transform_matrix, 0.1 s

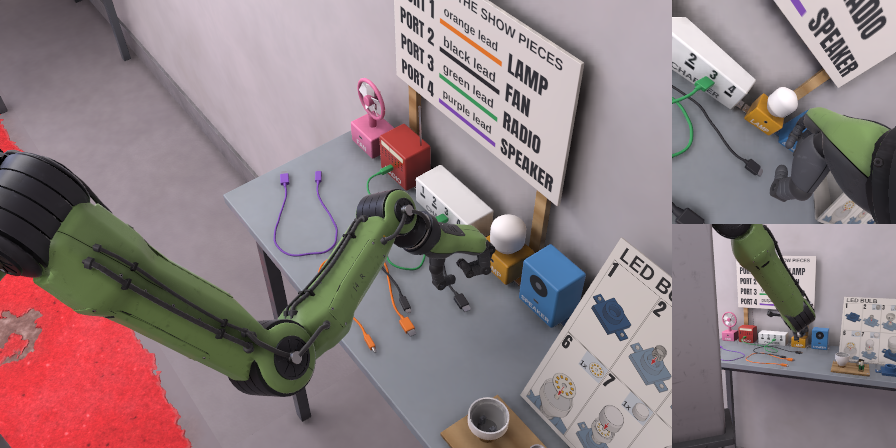R 493 -518 73, -11 -22 -97, 74 -67 7, 17, tips 17 24 107, 17 69 108, 6 43 74, -10 41 66. Base. Camera -307 -742 1127, 59 33 -74, 41 -91 -8
matrix: 0.668 0.736 -0.107 0.493 0.706 -0.673 -0.221 -0.518 -0.234 0.072 -0.970 0.073; gripper: 0.017; thumb: 0.017 0.024 0.107; index: 0.017 0.069 0.108; middle: 0.006 0.043 0.074; ring: -0.010 0.041 0.066
base: 0.000 0.000 0.000

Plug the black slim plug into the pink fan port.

matrix: 0.682 0.719 -0.131 0.492 0.695 -0.694 -0.188 -0.518 -0.226 0.037 -0.973 0.056; thumb: 0.017 0.025 0.107; ring: -0.010 0.040 0.065
